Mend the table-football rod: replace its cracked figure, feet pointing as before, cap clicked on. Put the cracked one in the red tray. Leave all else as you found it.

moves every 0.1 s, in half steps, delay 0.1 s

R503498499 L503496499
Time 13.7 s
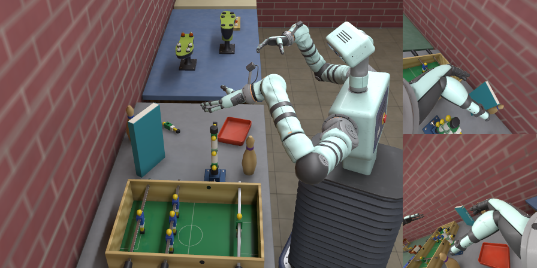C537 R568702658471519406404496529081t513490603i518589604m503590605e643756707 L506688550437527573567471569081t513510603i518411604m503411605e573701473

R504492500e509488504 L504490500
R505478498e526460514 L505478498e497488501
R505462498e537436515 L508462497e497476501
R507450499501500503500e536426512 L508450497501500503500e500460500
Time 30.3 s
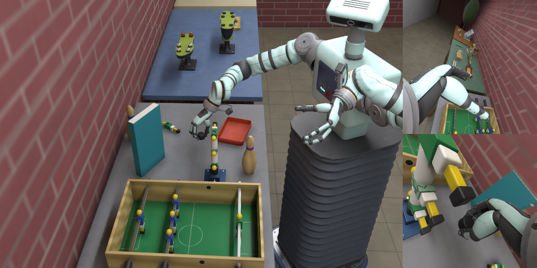C537 R494760589501600497408500460022t513521605i521556606m505555605e541729669 L561662473404527502494471596081t513510603i518411604m503411605e666672472

R516594523498476499500t501511497
R513584519500482500500
R508564510500488500500
R505540504
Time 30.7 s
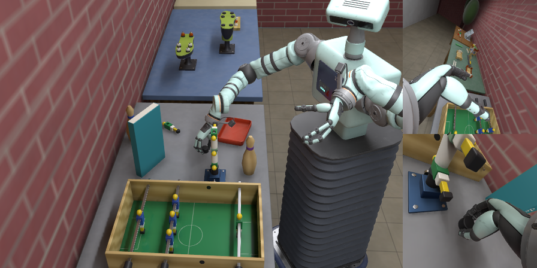C537 R497782594502600498417500444022t512521605i521555606m505555605e548738675 L561662473404527502494471596081t513510603i518411604m503411605e665672472

R504518502
hold
hold
hold
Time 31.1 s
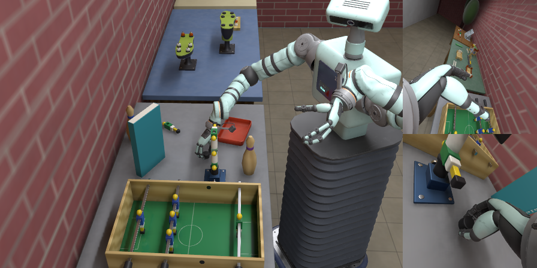C537 R497787594502600497418500442022t512521604i521555606m505555605e549740675 L561662473404527502494471596081t513510603i518411604m503411605e665672472

hold
hold
R500496500
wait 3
R501506503
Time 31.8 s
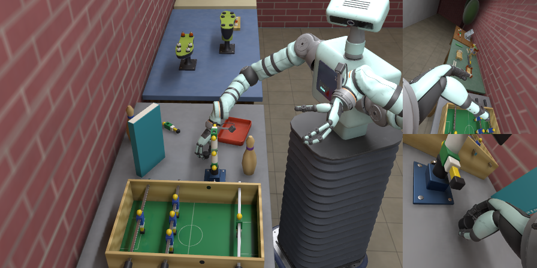C537 R497787594502600497418500442022t512521604i521555606m505555605e549740675 L561662473404527502494471596081t513510603i518411604m503411605e665672472

R500514504498500499500
R500516504t503511498i498492498m500497499
R501516503t502508498i498494498m500498499
R501508503t500503500i500498500m500499500
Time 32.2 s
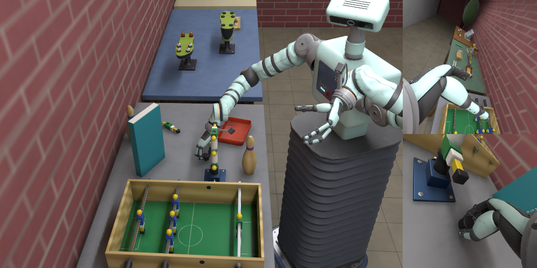C537 R497791594503600497418500442022t513520605i520556606m505555605e550741674 L561662473404527502494471596081t513510603i518411604m503411605e665672472

Rt499500500i501500500m500501500
Rt499499500i501501500m500502500
R502498501t499498500i500502500m500502500
Rt500498500i500503500m500503500
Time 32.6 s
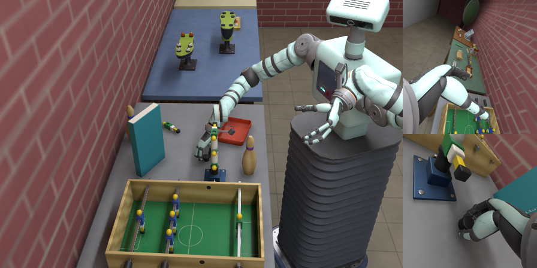C537 R497792594503600497418500442026t513519605i521557606m505557605e550741674 L561662473404527502494471596081t513510603i518411604m503411605e665672472

Rt500495500i499507500m500506500
Rt500494500i499509499m500508500
Rt500496500i499507499
Ri500503500m500504500
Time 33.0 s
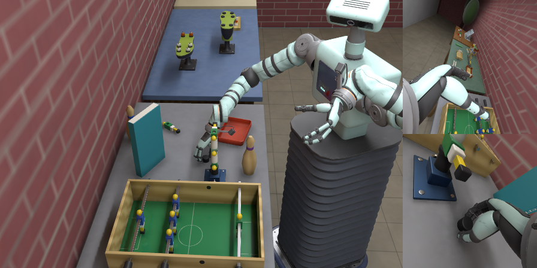C537 R497792594503600497418500442039t512513605i520565605m505564605e550741674 L561662473404527502494471596081t513510603i518411604m503411605e665672472

Ri500501500
hold
Ri500499500
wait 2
R499484506t500498500i500502500m500503500
R496466509
R493444515498502499500m500502500
